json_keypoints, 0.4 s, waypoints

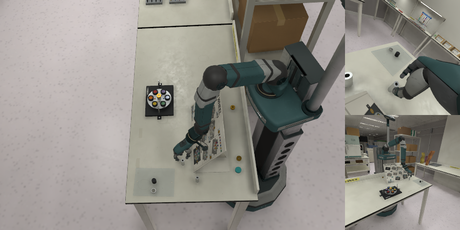R 535 80 974, 2 16 -99, 100 -10 0, 19, tips 15 23 124, 16 71 126, 6 43 74. Base. Camera 718 758 2565, -12 -51 -85, -95 31 -6
{"arm": {"points": [532.8, 60.1, 1092.2, 515.5, 81.4, 973.7, 554.5, 77.6, 973.8], "thumb": [15.3, 22.8, 124.4], "index": [15.5, 70.8, 125.7], "middle": [6.2, 43.2, 74.0]}, "base": [0.0, 0.0, 0.000]}

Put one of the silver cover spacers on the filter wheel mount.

{"arm": {"points": [533.1, 61.4, 1067.2, 515.8, 83.2, 948.8, 555.6, 79.1, 949.0], "thumb": [15.1, 22.4, 124.4], "index": [15.4, 70.5, 125.7], "middle": [6.2, 43.2, 74.6]}, "base": [0.4, 0.0, 0.000]}
